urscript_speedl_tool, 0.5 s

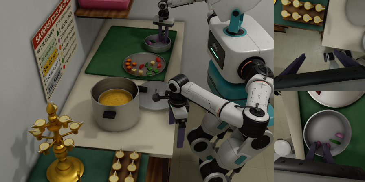R 146 1163 2005, 0 100 0, -92 0 40, 27. L 135 1032 1015, 0 100 0, -16 0 99, 128. Base. Camera 1190, -2 62 78, 100 3 0

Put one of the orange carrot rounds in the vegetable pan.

speedl(in_tool([0.091, 0.020, -0.087, -0.04, 0.06, 0.32]), a=5) # right
rq_move(174) # right
speedl(in_tool([0.000, 0.000, 0.000, 0.00, 0.00, 0.00]), a=5) # left
rq_move(0) # left
set_base([0.000, 0.000, 0.000])
